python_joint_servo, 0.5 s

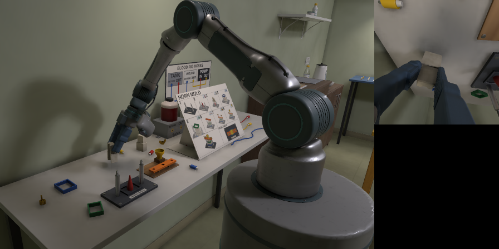R joints -4 54 87 45 45 -117, 661 169 82, 3 50 -87, -100 4 0, 31. Torso joints 251. Base. Camera -284 595 542, 73 -60 -33, -62 -78 5
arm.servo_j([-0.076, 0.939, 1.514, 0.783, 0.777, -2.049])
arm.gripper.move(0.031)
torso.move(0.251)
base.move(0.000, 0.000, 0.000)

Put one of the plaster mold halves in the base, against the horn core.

arm.servo_j([-0.096, 0.676, 1.881, 0.813, 0.770, -2.260])
arm.gripper.move(0.023)
